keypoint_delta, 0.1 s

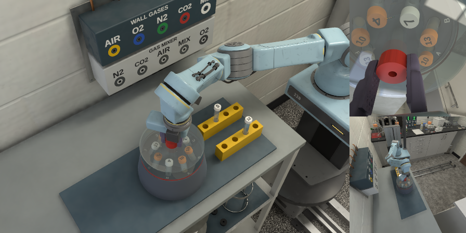R 3 803 538, 1 100 0, 95 -1 -32, 33. Base. Camera 966, -1 79 61, 100 1 0

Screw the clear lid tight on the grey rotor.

R500499498510500501490500499 B500500500
